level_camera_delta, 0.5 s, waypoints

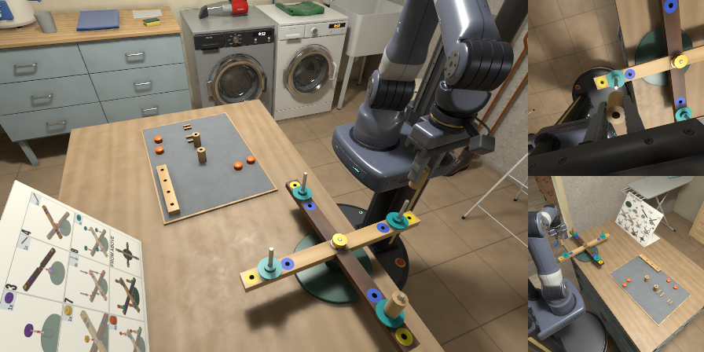R 327 395 446, 0 100 1, -92 0 -40, 23. Base. Camera 636, 1 67 74, 100 -2 0

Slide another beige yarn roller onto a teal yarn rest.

R499551498500500500477 B500500500
